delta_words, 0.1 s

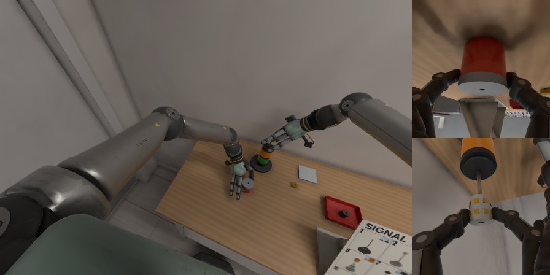R 320 534 497, -43 82 37, -65 -1 -76, 21, tips 0 -21 144, 23 82 144, 0 18 146, -23 78 145. L 205 731 353, 39 82 -41, 73 -1 68, 51, tips 0 37 145, 23 -96 135, 0 -31 146, -23 -96 135. Base. Camera 777, 0 74 68, 100 0 0

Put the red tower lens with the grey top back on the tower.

R down 19 close 15t500518493i500500500m500472487r500501500 L right 0 close 15t500479495i500506505m500530490r500506505 B500500500
